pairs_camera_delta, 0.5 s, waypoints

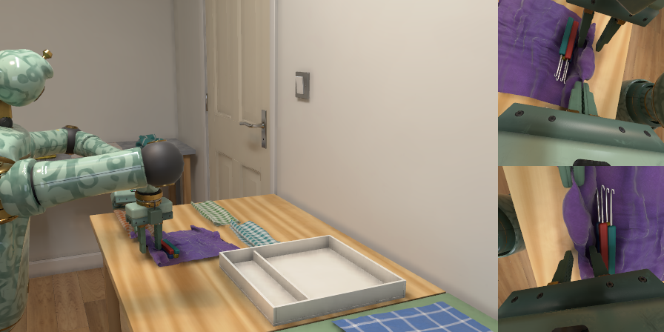R -257 209 1372, -2 96 28, 82 -14 55, 31. L -306 174 1465, 28 87 -40, -87 5 -49, 2. Base. Camera 521, -1 -98 -21

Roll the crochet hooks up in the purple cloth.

R: position x=+0 y=+6 z=+2 rotation rx=-0.1 ry=+0.1 rz=-0.2 | L: position x=+0 y=+0 z=+0 rotation rx=+0.0 ry=+0.3 rz=+0.0 grip=+2 | base forward=+0 left=+0 turn_left=+0.0
